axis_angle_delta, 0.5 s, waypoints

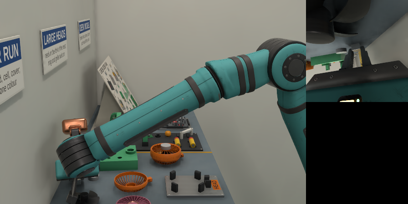R 771 388 23, 57 -55 -62, 70 72 0, 21. Base. Camera 77 1109 509, 50 -83 -26, -86 -52 1

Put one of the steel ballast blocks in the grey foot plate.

position: -0.7 -7.8 7.4; rotation: 0.31 0.13 -0.94 1.6; gripper: 1.6
base: 0.0 0.0 0.0
